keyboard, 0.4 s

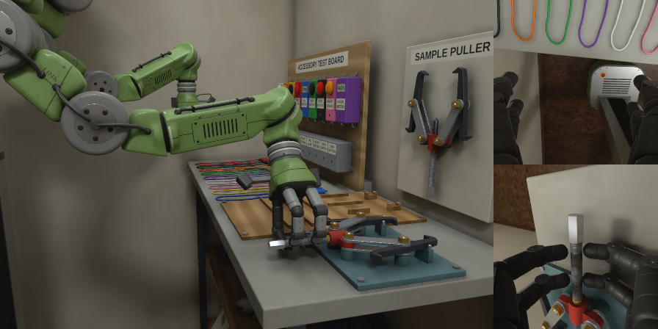R 87 240 557, 13 83 -55, -20 56 80, 14, tips 18 -15 130, 18 16 131, -18 15 130, -18 -15 130. L -187 140 1194, 0 100 0, 31 0 -95, 126, tips 18 74 147, 18 -74 147, -18 -74 147, -18 74 147. Base. Camera 259, 0 18 98, 100 1 0

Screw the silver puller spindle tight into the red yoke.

R> d1 r3 s1 k12 l3 thumb 0 0 1 middle 0 0 1 ring 0 -2 1 L> d1
